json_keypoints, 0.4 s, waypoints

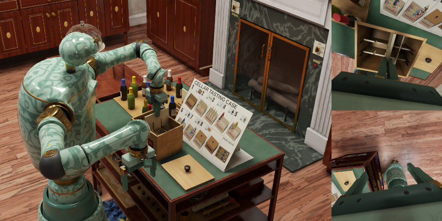R 420 -382 1040, 0 0 -100, -72 -70 0, 110. L 416 190 968, 0 0 -100, 71 -71 0, 4. Base. Camera 635 -1608 2072, -8 85 -51, 100 10 0
{"right": {"points": [420.2, -383.0, 1159.6, 466.4, -337.2, 1039.6, 373.1, -427.7, 1039.5]}, "left": {"points": [416.1, 190.1, 1088.5, 424.3, 182.0, 968.4, 407.4, 198.9, 968.5]}, "base": [0.0, 0.0, 0.000]}

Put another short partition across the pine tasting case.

{"right": {"points": [420.3, -382.9, 1159.6, 466.5, -337.1, 1039.6, 373.2, -427.6, 1039.6]}, "left": {"points": [415.4, 190.2, 1046.6, 422.7, 183.4, 926.6, 408.6, 197.6, 926.6]}}
